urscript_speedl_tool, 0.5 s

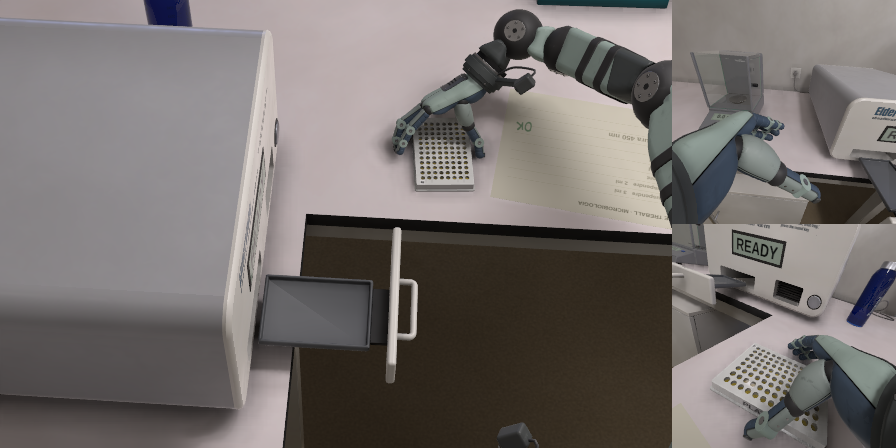R 152 1273 1011, -7 80 -59, -100 -10 -1, 81, tips 13 -20 98, 18 98 99, 3 99 100, -10 99 97. L 49 1050 426, -31 61 73, 93 2 37, 81, tips 13 10 103, 18 -89 104, 3 -89 105, -11 -90 102. Camera 1284, 0 82 57, 100 0 0

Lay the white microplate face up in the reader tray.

speedl(in_tool([0.006, 0.000, -0.008, 0.00, 0.00, 0.00]), a=5) # right
rq_move(2) # right
set_thumb([-0.001, 0.023, 0.011]) # right
set_index([0.000, -0.030, 0.014]) # right
set_middle([0.000, -0.034, 0.011]) # right
set_ring([0.000, -0.033, 0.012]) # right
speedl(in_tool([0.000, 0.000, 0.000, 0.00, 0.00, 0.00]), a=5) # left
rq_move(0) # left
set_thumb([0.000, 0.000, 0.000]) # left
set_index([0.000, 0.000, 0.000]) # left
set_middle([0.000, 0.000, 0.000]) # left
set_ring([0.000, 0.000, 0.000]) # left
